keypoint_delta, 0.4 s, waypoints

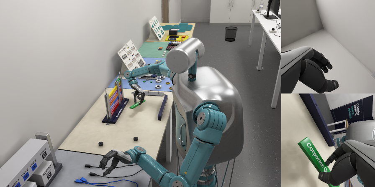R -76 935 1619, -23 86 -46, 87 -3 -50, 12, tips 15 27 124, 15 64 125, 7 45 63. L -206 785 802, -60 17 -78, 11 98 13, 32, tips 14 -23 125, 21 -70 125, 4 -70 125. Base. Camera 1005, -3 47 88, 100 6 0

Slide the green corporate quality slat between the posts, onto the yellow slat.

R493483472456455468428450471t502521494i503481493m500500500 L500500500500505501499496499t500500500i500500500m500500500 B500500500
